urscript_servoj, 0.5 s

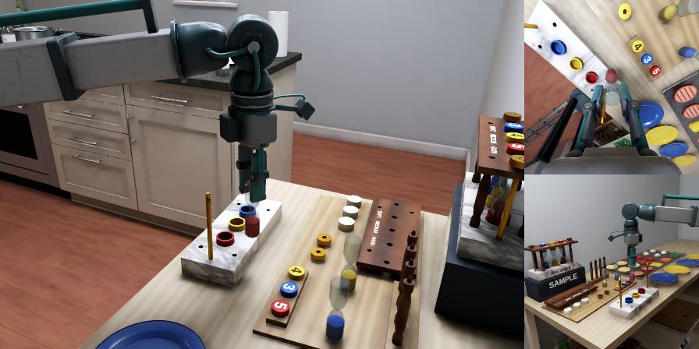R joints -29 97 124 124 0 -97 -25, 665 342 166, 1 0 -100, 81 -59 1, 25. Torso joints 692. Base. Camera 936 -220 488, -37 82 -43, 91 42 1
servoj([-0.5081, 1.6997, 0.124, 0.124, -0.0021, -1.6924, -0.4317])
rq_move(190)
set_torso([0.692])
set_base([0.000, 0.000, 0.0000])

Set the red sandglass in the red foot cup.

servoj([-0.5691, 1.6768, 0.101, 0.101, 0.0014, -1.6724, -0.3711])
rq_move(200)
